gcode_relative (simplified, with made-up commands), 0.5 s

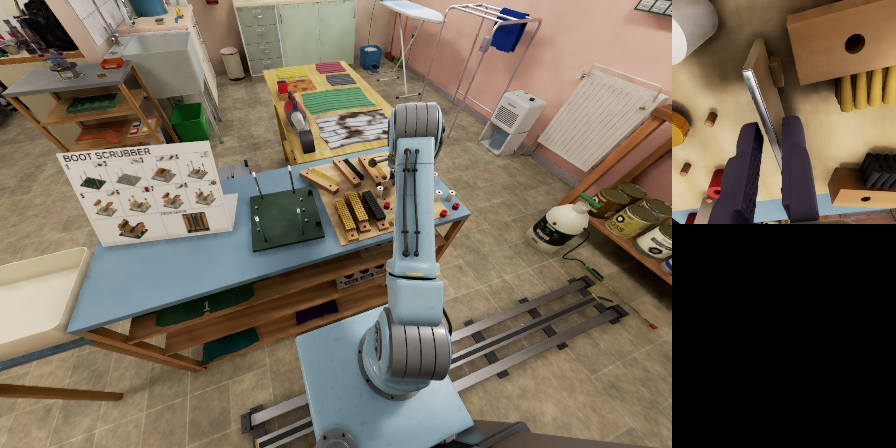R 618 -283 48, 0 0 -100, 100 0 0, 15. Base. Head -19 52. Camera 11 160 665, 59 -20 -78, -32 -95 0

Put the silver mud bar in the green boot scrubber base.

G91 G1 X-3.1 Y-0.5 Z-0.9 A0.0 B0.0 C0.0 S0.3
